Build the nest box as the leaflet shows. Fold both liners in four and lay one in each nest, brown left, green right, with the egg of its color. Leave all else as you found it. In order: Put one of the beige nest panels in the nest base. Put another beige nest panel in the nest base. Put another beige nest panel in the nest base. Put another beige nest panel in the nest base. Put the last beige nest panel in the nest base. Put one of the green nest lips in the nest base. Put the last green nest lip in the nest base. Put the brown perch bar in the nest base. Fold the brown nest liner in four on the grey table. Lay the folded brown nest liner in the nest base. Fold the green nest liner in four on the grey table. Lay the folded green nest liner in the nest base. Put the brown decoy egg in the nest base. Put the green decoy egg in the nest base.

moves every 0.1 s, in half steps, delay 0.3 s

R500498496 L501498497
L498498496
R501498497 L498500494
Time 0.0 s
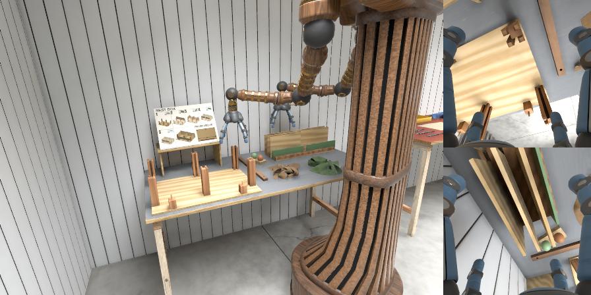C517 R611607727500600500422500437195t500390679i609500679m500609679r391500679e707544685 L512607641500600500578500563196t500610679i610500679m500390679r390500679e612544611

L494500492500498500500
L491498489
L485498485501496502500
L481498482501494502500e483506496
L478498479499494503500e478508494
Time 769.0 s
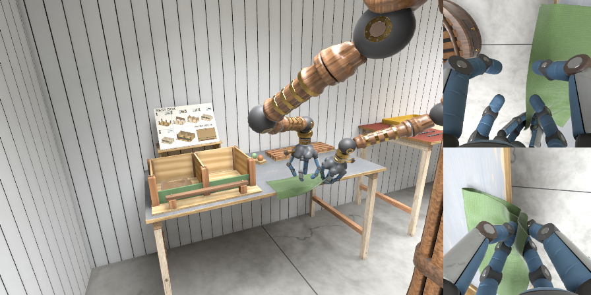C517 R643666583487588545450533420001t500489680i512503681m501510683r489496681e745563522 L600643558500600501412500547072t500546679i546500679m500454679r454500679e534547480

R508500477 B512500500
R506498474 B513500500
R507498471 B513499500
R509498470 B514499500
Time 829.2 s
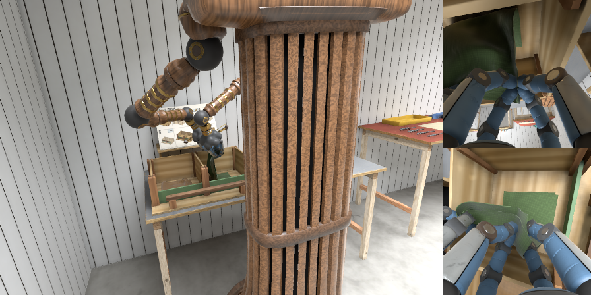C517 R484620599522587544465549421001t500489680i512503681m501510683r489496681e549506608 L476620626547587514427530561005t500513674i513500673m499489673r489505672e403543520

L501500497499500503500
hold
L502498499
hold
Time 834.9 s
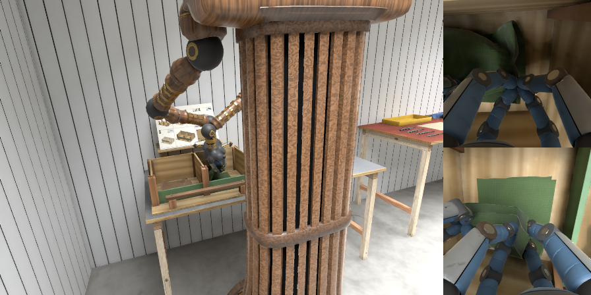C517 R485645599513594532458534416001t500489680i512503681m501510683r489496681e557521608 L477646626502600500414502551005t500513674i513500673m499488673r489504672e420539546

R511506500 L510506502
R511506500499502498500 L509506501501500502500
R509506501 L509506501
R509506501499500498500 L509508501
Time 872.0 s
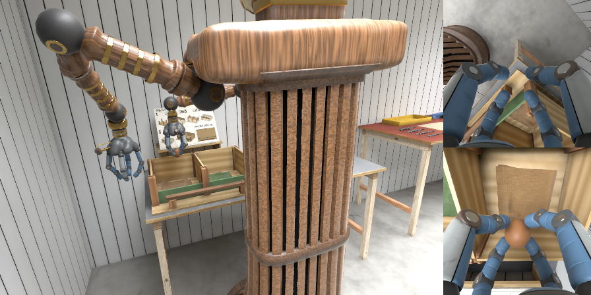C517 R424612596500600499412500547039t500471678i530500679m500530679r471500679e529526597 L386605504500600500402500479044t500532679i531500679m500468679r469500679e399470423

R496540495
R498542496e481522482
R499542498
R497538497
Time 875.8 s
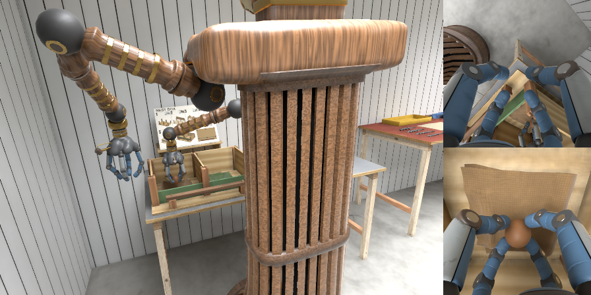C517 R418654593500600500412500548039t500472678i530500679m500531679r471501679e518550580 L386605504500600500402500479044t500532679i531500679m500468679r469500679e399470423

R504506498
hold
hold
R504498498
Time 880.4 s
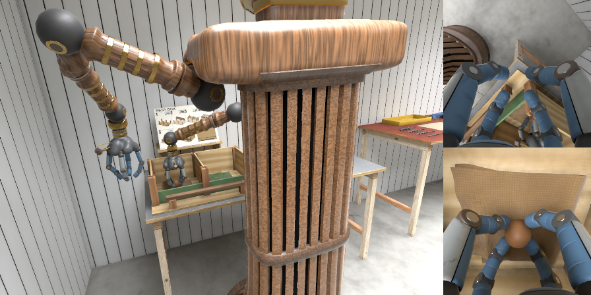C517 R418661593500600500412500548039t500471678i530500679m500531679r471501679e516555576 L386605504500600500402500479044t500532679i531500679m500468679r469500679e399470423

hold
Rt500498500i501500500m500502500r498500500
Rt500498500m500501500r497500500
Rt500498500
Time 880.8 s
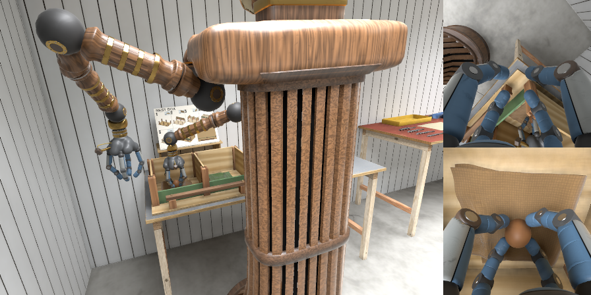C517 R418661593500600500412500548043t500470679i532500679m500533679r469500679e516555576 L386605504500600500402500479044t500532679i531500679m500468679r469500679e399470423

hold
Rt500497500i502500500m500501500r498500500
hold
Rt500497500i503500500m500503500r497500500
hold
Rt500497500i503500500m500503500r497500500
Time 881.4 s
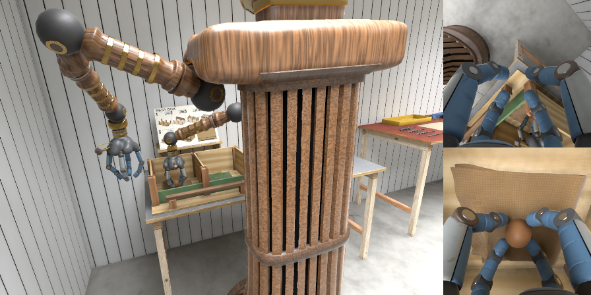C517 R418661593500600500412500548049t500466679i534500679m500534679r465500679e516555576 L386605504500600500402500479044t500532679i531500679m500468679r469500679e399470423

Rt500498500
hold
hold
Rt500498500i502500500m500502500r498500500
hold
Rt500497500i503500500m500503500r497500500
hold
Rt500499500
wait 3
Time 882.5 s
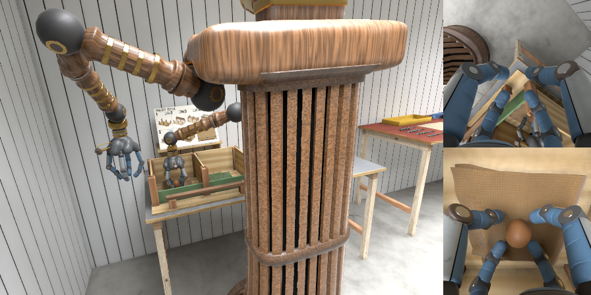C517 R418661593500600500412500548063t500459679i541500679m500541679r458500679e516555576 L386605504500600500402500479044t500532679i531500679m500468679r469500679e399470423

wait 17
R503496497
R503492497
R504486498
R504480500
R504474498
R506470498502498499500e495480504
R506468498
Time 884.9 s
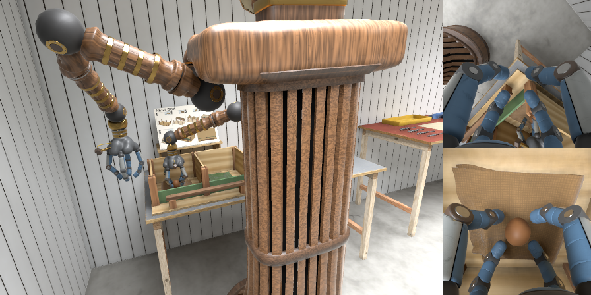C517 R418658593500600500412500548063t500459679i541500679m500541679r458500679e517554578 L386605504500600500402500479044t500532679i531500679m500468679r469500679e399470423

R504468498
R504466498
R504464498
R504456498
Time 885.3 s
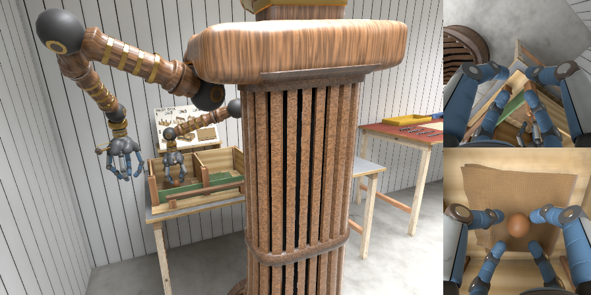C517 R418653593500600501412500547063t500459679i541500679m500541679r458500679e518550580 L386605504500600500402500479044t500532679i531500679m500468679r469500679e399470423

R503450497
R504444498e497470508
R504442498e496466506
R502438499
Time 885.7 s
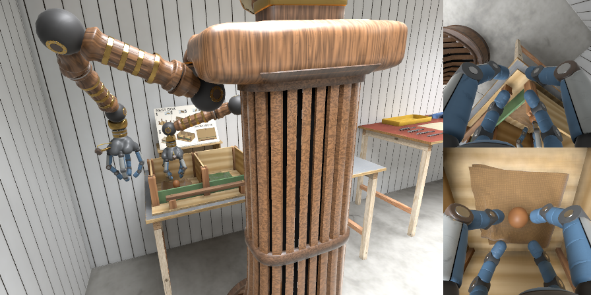C517 R418644593500600501412500547063t500459679i541500679m500541679r458500679e519546584 L386605504500600500402500479044t500532679i531500679m500468679r469500679e399470423

R503440497
R504440498
R504442498
R504448498
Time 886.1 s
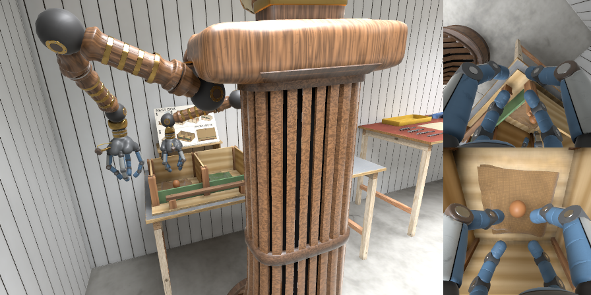C517 R418632593500600501412499547063t500459679i541500679m500541679r458500679e521539588 L386605504500600500402500479044t500532679i531500679m500468679r469500679e399470423

R504460498e492478497
R502472499
R502484499
hold
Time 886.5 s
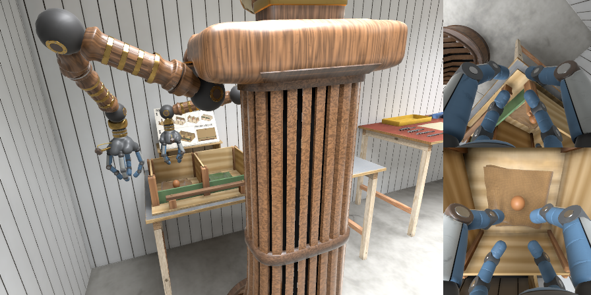C517 R419621593500600500412500547063t500459679i541500679m500541679r458500679e522533590 L386605504500600500402500479044t500532679i531500679m500468679r469500679e399470423

hold
R504498498
hold
hold
R504496498
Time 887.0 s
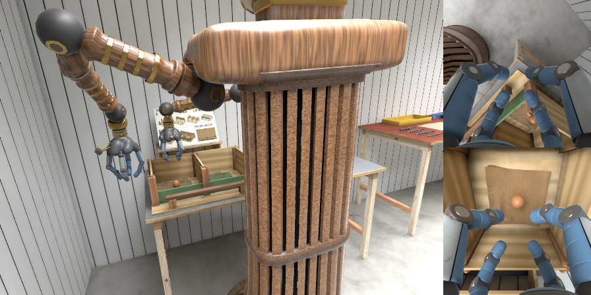C517 R418618593500600500412500547063t500459679i541500679m500541679r458500679e522530591 L386605504500600500402500479044t500532679i531500679m500468679r469500679e399470423

R506494500
R512492502
R518488506
R526480511
R532474515
R543470519
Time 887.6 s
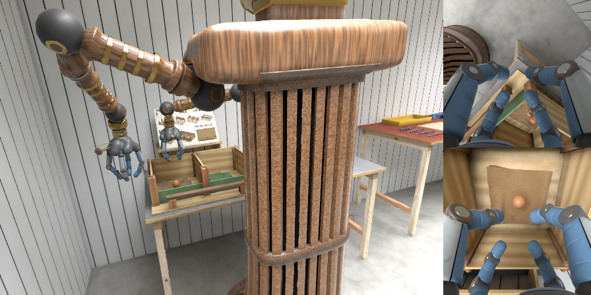C517 R420617593500600500412500547063t500459679i541500679m500541679r458500679e523530592 L386605504500600500402500479044t500532679i531500679m500468679r469500679e399470423

R551470522e540480533
R559474527499498498500e543480534
R563478530e552486535
R569486534497498499500e557494537
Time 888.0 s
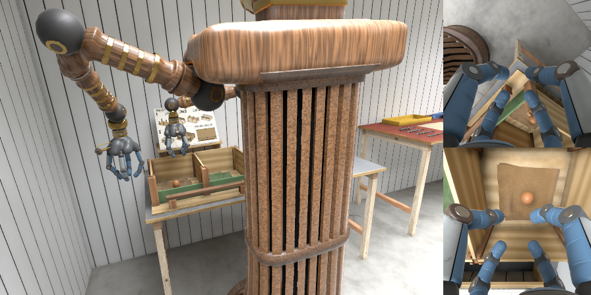C517 R427612597500600501412499547063t500459679i541500679m500541679r458500679e530528598 L386605504500600500402500479044t500532679i531500679m500468679r469500679e399470423

R572490537497496499500e563496536
R575494538499496498500e564496534
R575494540500496500500e563496532
R575496540500496500500e564498529
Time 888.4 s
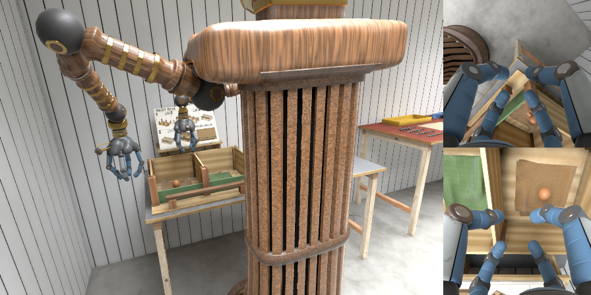C517 R441608605500600500411500545063t500459679i541500679m500541679r458500679e543523607 L386605504500600500402500479044t500532679i531500679m500468679r469500679e399470423

R577496539499496498500e560496524
R577498537499496498500
R575496538499496498500
R575500540499496498500e562498517
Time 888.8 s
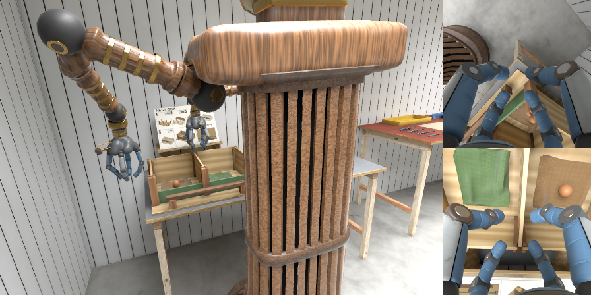C517 R457607613499600500409499542063t500459679i541500679m500541679r458500679e559522616 L386605504500600500402500479044t500532679i531500679m500468679r469500679e399470423

R575496540500496500500e563492515
R575496540500496500500
R574496542500496500500
R573500543499496498500e555500507
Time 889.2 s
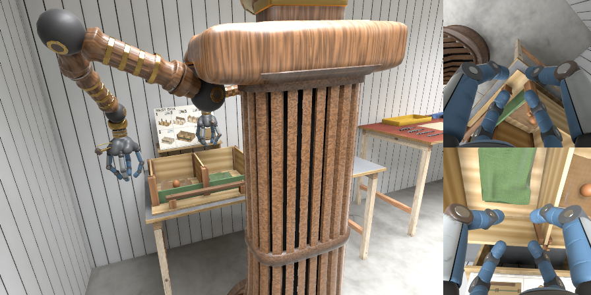C517 R473607622500600500408500539063t500459679i541500679m500541679r458500679e575521620 L386606504500600500402500479044t500532679i531500679m500468679r469500679e399471423

R570500547499496498500e554494505
R568500547500494500500
R570502548500494500500
R571500550500496500500e550500500
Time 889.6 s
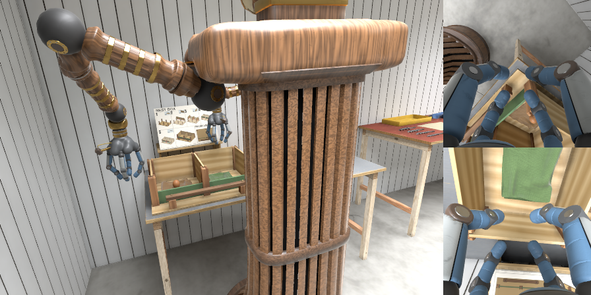C517 R489607632500600500407500536063t500459679i541500679m500541679r458500679e591521623 L386605504500600500402500479044t500532679i531500679m500468679r469500679e399470423

R565502546500496500500e543498499
R540500529
hold
hold
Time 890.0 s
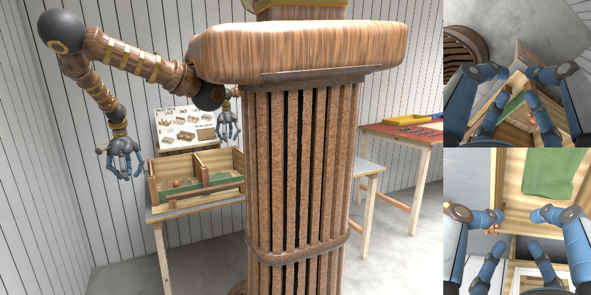C517 R504607643500600500405500533063t500459679i541500679m500541679r458500679e604520623 L386605504500600500402500479044t500532679i531500679m500468679r469500679e399470423

hold
hold
hold
R533500521500498500500
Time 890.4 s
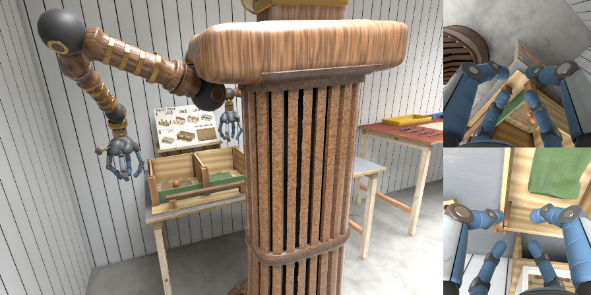C517 R507608646500600500405500532063t500459679i541500679m500541679r458500679e608520623 L386605504500600500402500479044t500532679i531500679m500468679r469500679e399471423

R559500542500496500500
R572502552500494500500e544498497
R571502550500494500500
R569502549500494500500
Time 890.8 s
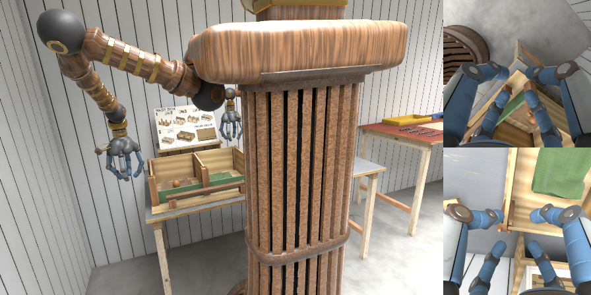C517 R511608649500600500405500531063t500459679i541500679m500541679r458500679e610520623 L386605504500600500402500479044t500532679i531500679m500468679r469500679e399470423

R565504551
R560506550500496500500e526502495
R556510550502496499500
R551514550502496499500
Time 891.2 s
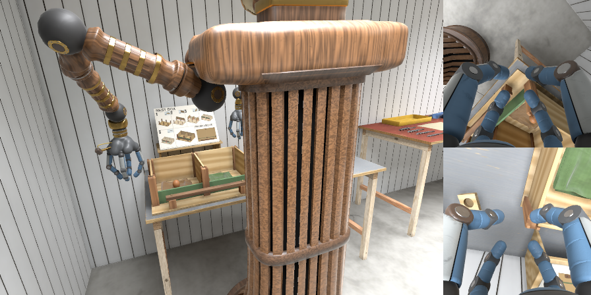C517 R526608660500600500404500526063t500459679i541500679m500541679r458500679e620521622 L386605504500600500402500479044t500532679i531500679m500468679r469500679e399471423

R545516550500496500500
R539520551500496500500
R534524551e488516503
R533526551502498499500e487512501
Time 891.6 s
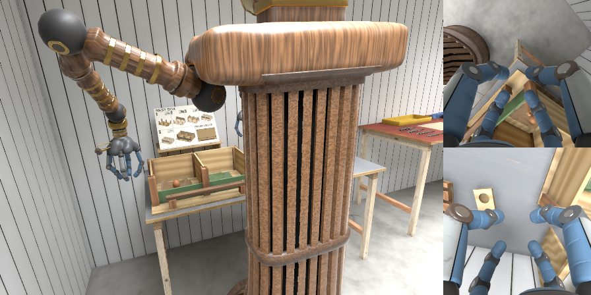C517 R537611672500600500403500523063t500459679i541500679m500541679r458500679e626522620 L386605504500600500402500479044t500532679i531500679m500468679r469500679e399471423

R532526550
R528526547503498501500
R528528545503496501500
R523530540
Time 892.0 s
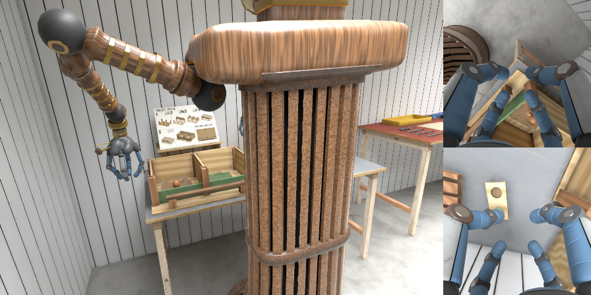C517 R544617683500600499402500521063t500459679i541500679m500541679r458500679e626526620 L386605504500600500402500479044t500532679i531500679m500468679r469500679e399471423

R520534533
R514536527
R509540522e472524501
R507542517e472524501
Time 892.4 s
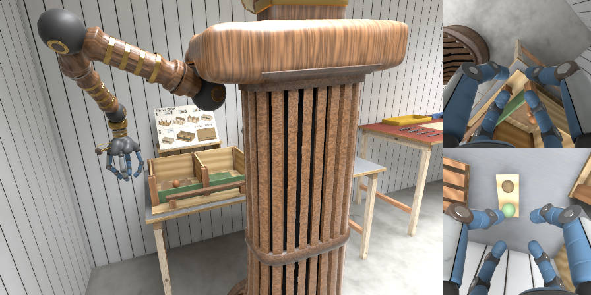C517 R549624693500600499402500519063t500459679i541500679m500541679r458500679e623531621 L386605504500600500402500479044t500532679i531500679m500468679r469500679e399471423

R506540515e470522502
R505536511
R504528509
R504522505
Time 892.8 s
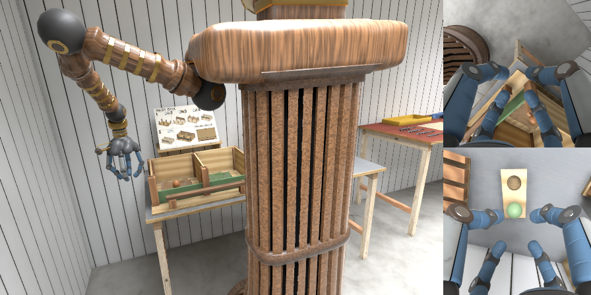C517 R551633698500600500402500520063t500459679i541500679m500541679r458500679e618536621 L386605504500600500402500479044t500532679i531500679m500468679r469500679e399470423

R503514503
R503506501
R503502501
hold
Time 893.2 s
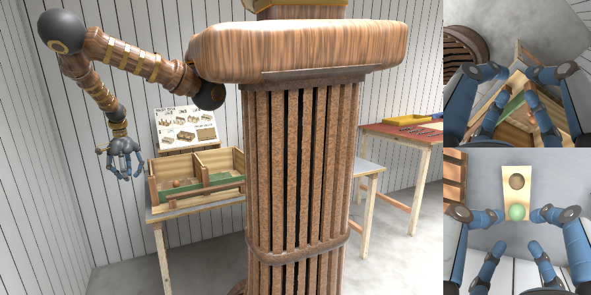C517 R551639700500600500402500519063t500459679i541500679m500541679r458500679e614540621 L386605504500600500402500479044t500532679i531500679m500468679r469500679e399470423

hold
hold
R504500498
R501504497
R501512497
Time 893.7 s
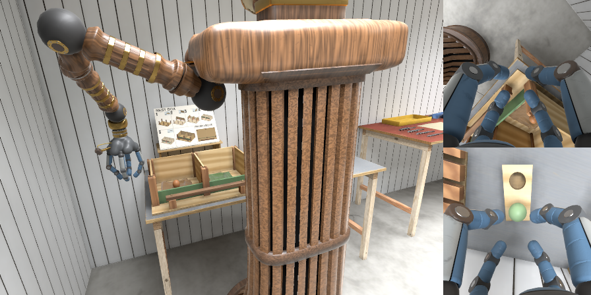C517 R551640700500600500402500519063t500459679i541500679m500541679r458500679e613541621 L386605504500600500402500479044t500532679i531500679m500468679r469500679e399470423

R501522497500498500500
R503530497
R503536497500500500500
R504536498
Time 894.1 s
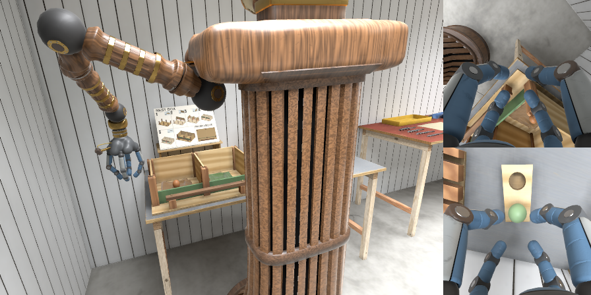C517 R551642700500600500402500519063t500459679i541500679m500541679r458500679e613542620 L386605504500600500402500479044t500532679i531500679m500468679r469500679e399470423

R504534498
R503530497
R501524497e480512500
R501520497e480508500
